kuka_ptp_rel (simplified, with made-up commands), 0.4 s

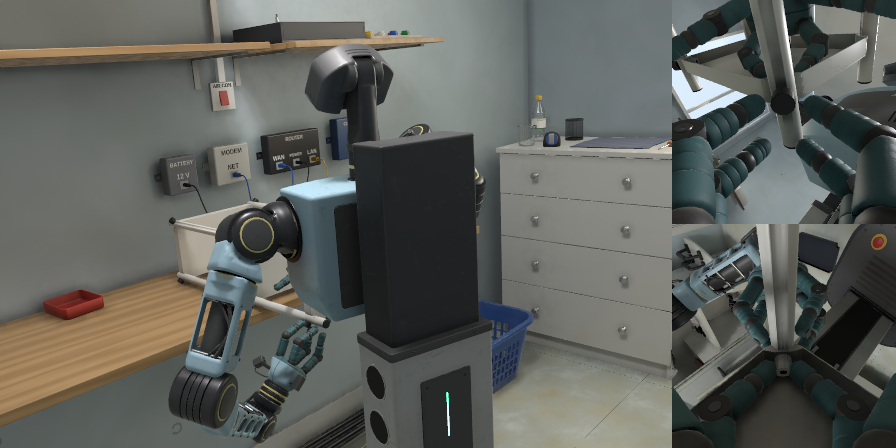R joints 110 23 -128 111 -22 44 -75, 282 35 836, -52 51 -68, 18 -71 -68, 112, tips 19 -92 115, 19 92 115, -19 11 132, -19 -13 132. L joints -16 31 -40 88 -15 86 -162, 236 57 799, 11 -71 69, -35 62 70, 26, tips 18 21 131, 19 -21 131, -19 -18 130, -19 17 130. Torso joints 592. Base. Camera -944 601 1346, 86 -46 -23, -48 -87 -8

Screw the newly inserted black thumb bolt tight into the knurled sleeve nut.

L: PTP_REL {A1 5.57, A2 4.21, A3 -8.94, A4 -0.89, A5 8.71, A6 2.60, A7 34.46}
L: GRIP(26.2)
L: SET_middle({middle_x 0.0, middle_y -1.2, middle_z 0.1})
